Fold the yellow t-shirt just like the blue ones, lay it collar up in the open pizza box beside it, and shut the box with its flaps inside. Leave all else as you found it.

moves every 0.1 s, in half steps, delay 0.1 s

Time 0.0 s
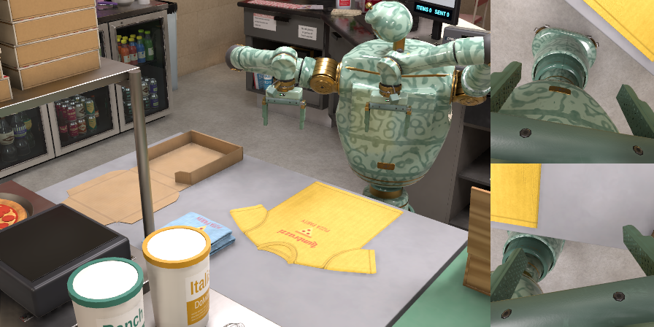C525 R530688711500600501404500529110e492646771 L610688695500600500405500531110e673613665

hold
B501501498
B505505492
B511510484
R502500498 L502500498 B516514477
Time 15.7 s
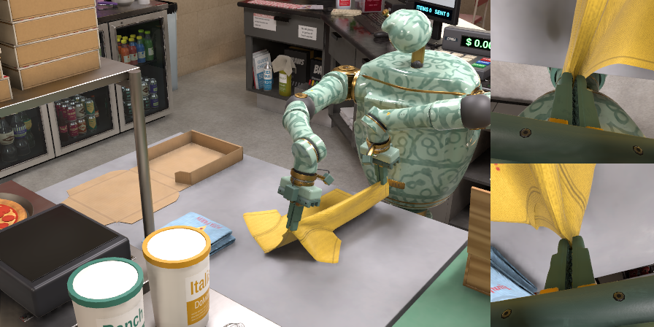C525 R529715595481597483567499426003e539660677 L602714660518597516433501574003e644637607

hold
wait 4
L500500502
hold
hold
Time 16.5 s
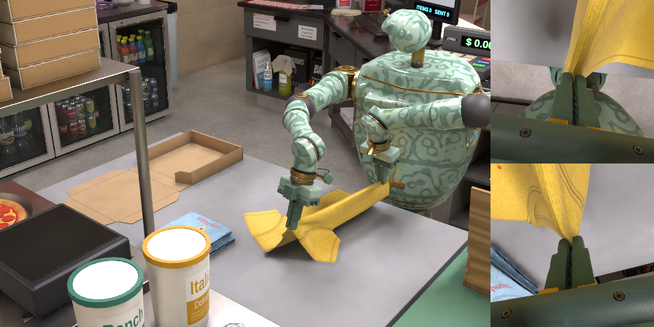C525 R529715595481597483567499425003e539660677 L602714661518597516433501574003e644637607

hold
R497494503500502500500 L502494498500502500500
R493486506498504500500 L503488495498506498500
R486474509498508498500 L504476489498508498500
R480464513497512497500 L504464483498512498500
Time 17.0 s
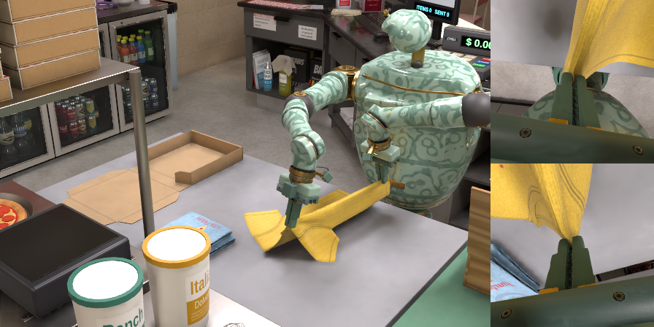C525 R527712596481597482564499423003e538658678 L603711659519597514436502577003e645635607

R475456516497516495500e485468514 L506454474495516497500
R472450521497518495500e480468519 L508452470493518495500
R470448523494520493500e475474526 L507450468493520495500
R469452525492520494500e471476527 L507450466491520496500
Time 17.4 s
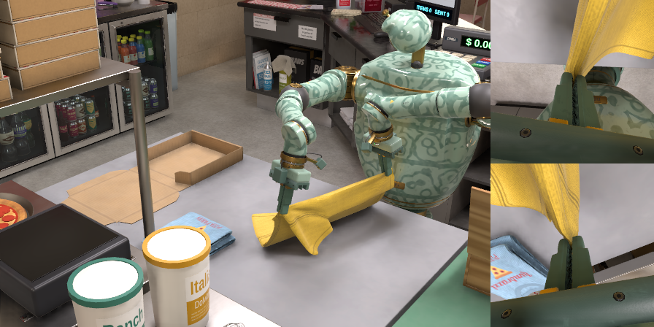C525 R521702600483597482554494416003e533652682 L604701653523597508446506584003e648629608

R471452525492522494500 L506450462491522496500
R471452527492522494500 L505452460491524496500
R471450527492522492500 L504454456489524496500
R469452527492522492500 L502454454487522497500
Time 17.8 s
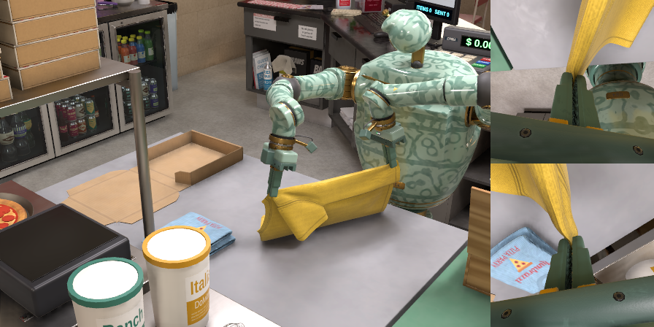C525 R515692605485596479539486409003e528647689 L605691644525597497461513591003e652622610

R471454527490524494500 L500454453487522499500
R474456528491524496500 L498456453489524498500
R475456526491522496500 L495456450489524498500e511490502
R475458524488520494500 L493458450487524499500
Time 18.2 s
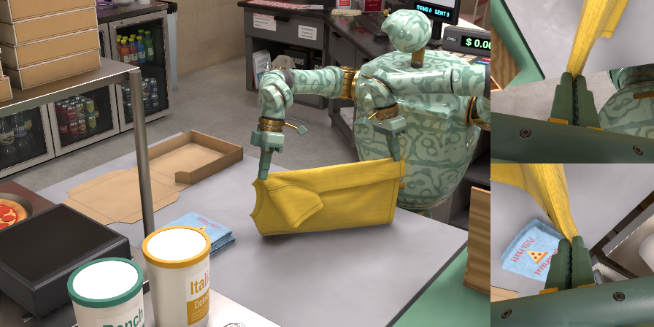C525 R509682611484595475523478405003e523643696 L604682633525596485477521595003e655618611

R476460522488520494500 L491460449487522499500
R476460522489522496500 L488460447485522499500
R478460519489522496500 L486462448486522501500
R480462519487520497500 L484464448486522501500
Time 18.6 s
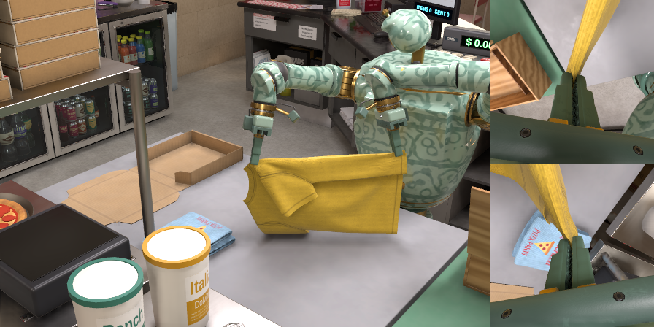C525 R503674615483594469507470405003e520639702 L602673622521594472493530595003e657616611

R482464518487520499500 L482464447486522501500
R482466518487520499500 L482464447486522503500
R483466516487520499500e492484528 L480468445486522503500
R485466516485520499500e492482526 L480470445486522503500
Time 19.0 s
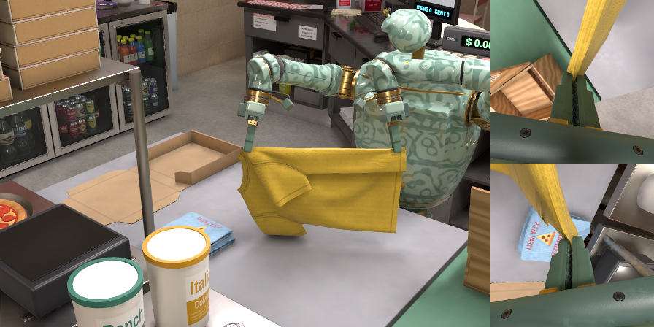C525 R499667619479591463492461408003e517636708 L597666610514591460508539592003e658617610

R485470516485520499500e492484528 L476470446487522505500
R485472516485520499500 L474470446487522505500
R485472514486520501500 L473474445487520505500e496530482
R487474513488518503500 L471476445485520505500e495540479
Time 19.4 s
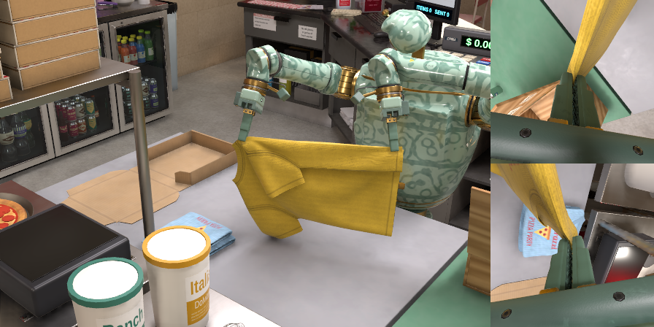C525 R496661622474587457479452415003e516634714 L591660599505587451521547586003e658622607

R488476511486518503500 L471478445485522505500
R490478510486518503500 L469478445485522507500
R490480510484520503500 L465482446485522507500
R490482510484520503500 L465484446485522507500
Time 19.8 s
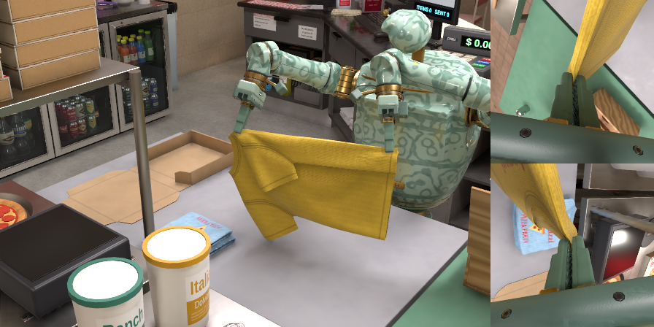C525 R494656624466581453469443424003e514632719 L585655587492582443531556577003e657631603

R492484508487518505500 L463486447485522507500
R491484506487516505500 L462486447486520509500
R493484504485518505500 L460488450486520509500
R491486504485518507500 L460488450486520511500
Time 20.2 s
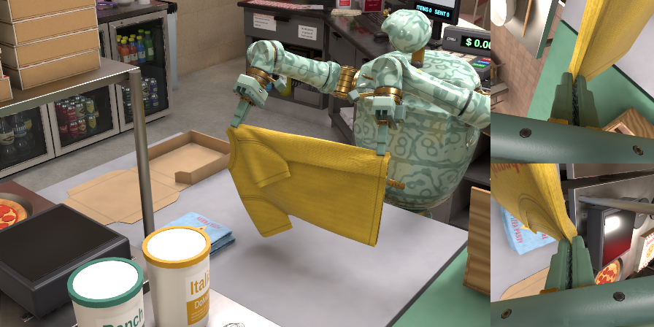C525 R492653625456575450462434435003e514632722 L576652575479575438538565566003e653642601

R493488504487516507500 L461490453488520511500
R494490501487514507500 L462492457488518511500
R494494499489512507500 L465492463488516509500
R496496499491510506500 L470494468490514508500
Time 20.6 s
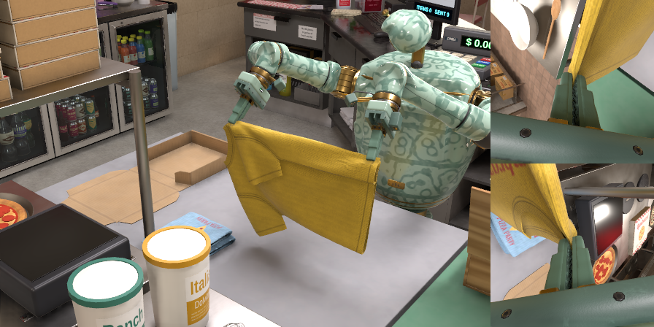C525 R490651625448568449459427446003e513631723 L568651565466568435542572555003e651648600

R498496498493508506500 L476496477494512508500
R500496500495506505500 L482498484495508505500
R500498500497506503500 L488498490497506505500
R498498500 L492498494497504503500
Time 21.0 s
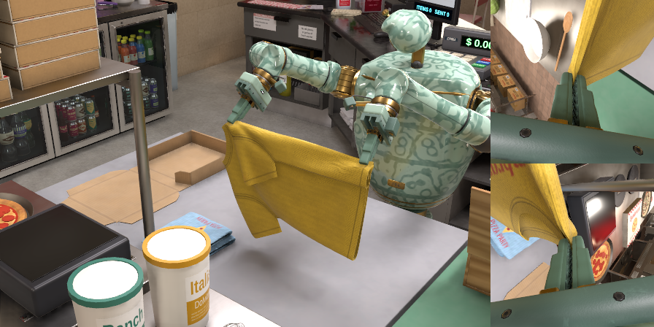C525 R489651624443564449459424451003e514631723 L564650561459565436542576550003e650650600

hold
hold
hold
L500498502
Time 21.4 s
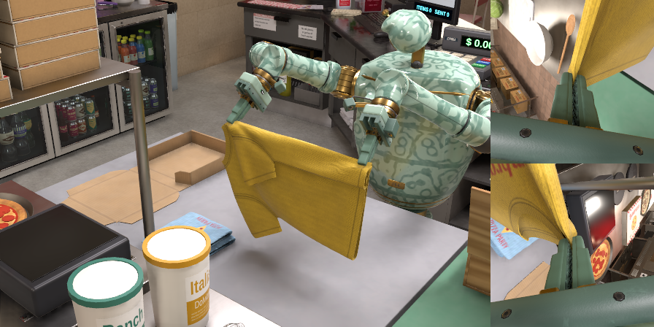C525 R489651624443564449458424451003e514631723 L564650561459564435542577549003e650650600

hold
R501498504
hold
hold
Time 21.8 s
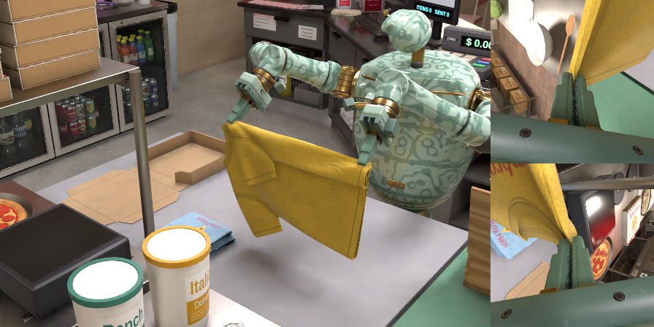C525 R489651625443564449458424451003e514631723 L564650561459564435542576549003e650650600

hold
hold
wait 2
R503502503 L503502503
R505506505 L505506505
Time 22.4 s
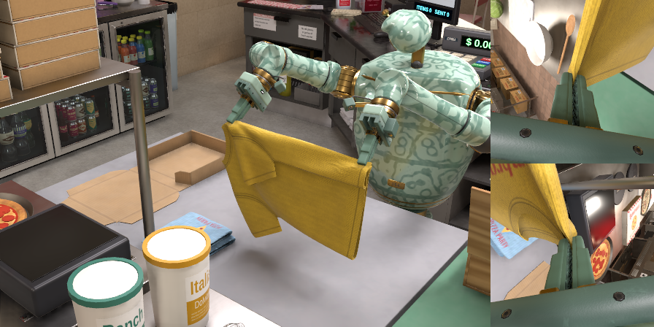C525 R489651625443564449458424451003e514631723 L564650561459564435542577549003e650650600

R506514507502500498500 L508514506502500500500
R508522510503500497500 L510522510503500497500
R512532516505500497500 L513530513505500495500
R517538519505500495500 L517536519507500494500
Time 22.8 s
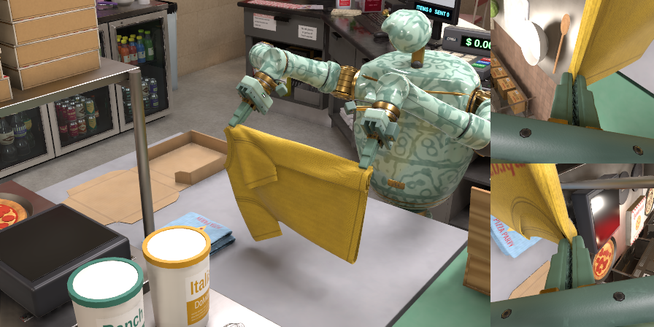C525 R491656627444566451457425449003e513633725 L566655563460566437543575550003e652653599

R519542522505500493500 L519542522507500494500
R522544526507500494500 L522546526507500494500
R523544528507500494500 L525544527506500492500
R525542529507502494500 L525542529506500492500
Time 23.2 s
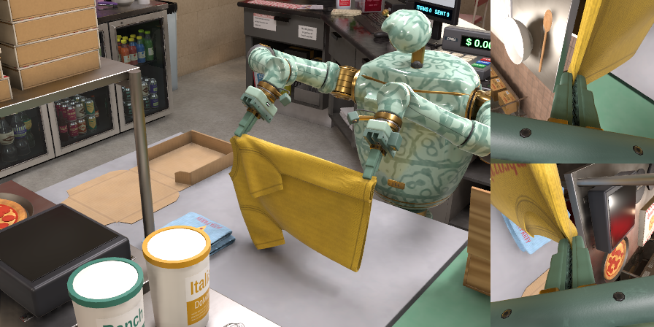C525 R495665632447571453454430446003e511635728 L570665568463571440546570554003e656657597

R525542529507502494500e498498517 L525542529507500494500
R527542529507500494500e497500515 L527542531505498495500e517522494
R527540531507500494500 L527538531505498495500
R528540533507502494500 L527538531506500492500
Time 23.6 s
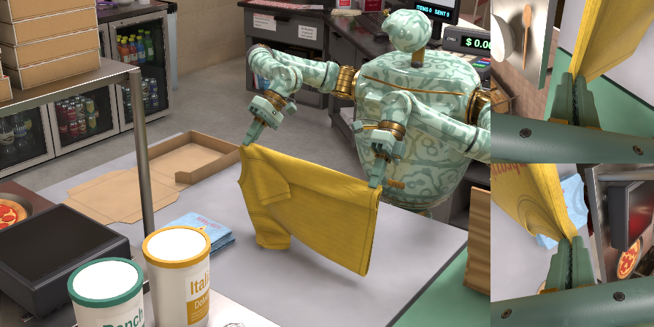C525 R501675638449575457451434443003e510636732 L576674574466574443548566557003e660661596

R528538533507502494500 L528538533506500492500
R528538533507500494500 L528540533505500495500
R528538533507500494500 L528538533505500495500
R530538532507502496500 L528538535506500492500
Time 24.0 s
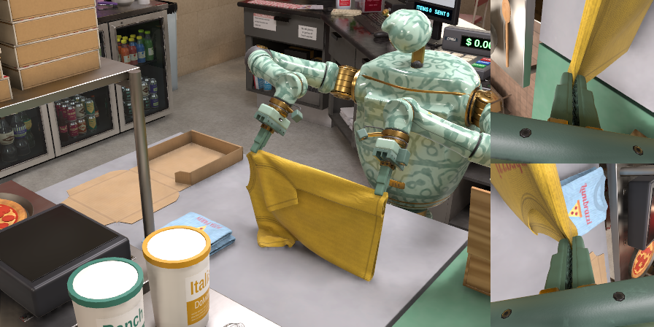C525 R507683645452578461449439440003e509638735 L581683581469578446551562560003e665664594

R530538532507502496500 L530536532506498492500
R530538532507502494500 L528536533506498492500
R528538535507500494500 L528538533506500492500
R528538535507500494500 L528538535505500493500
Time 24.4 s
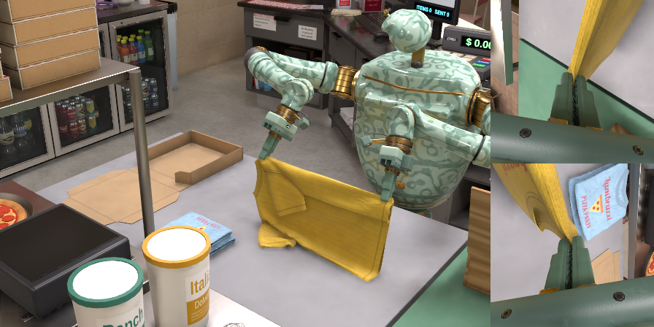C525 R513691652454582465447443437003e508640737 L587691588473582449554557563003e668665594

R528538533507502494500 L530538534506498492500
R528540533509502494500 L530538532506498492500
R527540531509500494500 L527538531506500492500
R527540531509500494500 L528540533506500492500
